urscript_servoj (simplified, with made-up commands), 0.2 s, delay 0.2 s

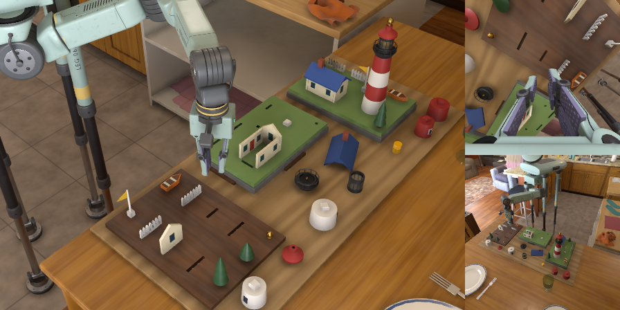R joints -77 109 87 87 71 93 24, 694 289 149, 0 0 -100, -57 -82 0, 20. Torso joints 586. Base. Camera 1515 -68 996, -66 32 -68, 44 90 0
servoj([-1.3465, 1.9010, 1.5268, 1.5184, 1.2437, 1.6306, 0.4118])
rq_move(213)
set_torso([0.586])
set_base([0.000, 0.000, 0.0000])

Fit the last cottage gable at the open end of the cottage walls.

servoj([-1.1515, 1.8605, 1.5310, 1.5309, 1.2836, 1.6165, 0.6337])
rq_move(206)
